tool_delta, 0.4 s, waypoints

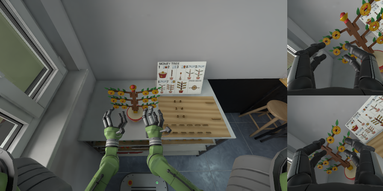R 52 574 337, -3 -6 100, 67 74 6, 50, tips 18 -33 147, 18 33 147, -18 33 147, -18 -33 146. L -153 584 333, -2 -5 100, 73 68 5, 49, tips 18 33 147, 18 -33 146, -18 -33 147, -18 33 147. Base. Head 0 52. Camera 891, 0 79 62, 100 0 0

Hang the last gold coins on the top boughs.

R500500497500500500501t500500500i500500500m500500500r500500500 L500500497499501500501t500500500i500500500m500500500r500500500 B500500500 E498501
